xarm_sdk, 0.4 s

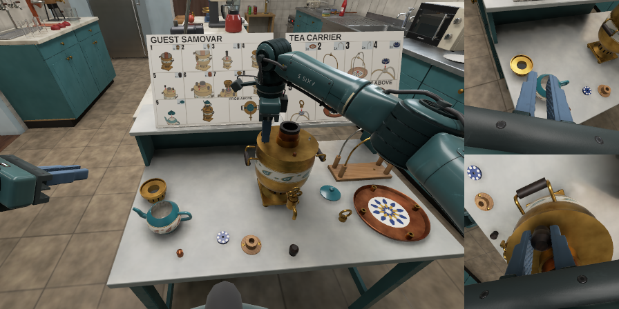R 605 -111 1003, -1 -1 -100, 99 -13 -1, 24. L 423 294 1048, 72 -38 -58, -46 -89 0, 14. Base. Camera 114 -3 1347, 76 -2 -64, -3 -100 0
right.set_servo_cartesian([605.4, -111.0, 1003.2, -179.4, 0.9, 82.8])
right.set_gripper_position(182)
left.set_servo_cartesian([422.5, 294.1, 1048.0, 179.8, -54.7, -27.5])
left.set_gripper_position(107)
base.move(0.0, 0.0, 0.0)

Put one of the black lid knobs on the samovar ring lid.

right.set_servo_cartesian([605.5, -110.8, 995.7, -179.5, 0.8, 82.6])
right.set_gripper_position(114)
base.move(-0.2, 0.1, 0.0)
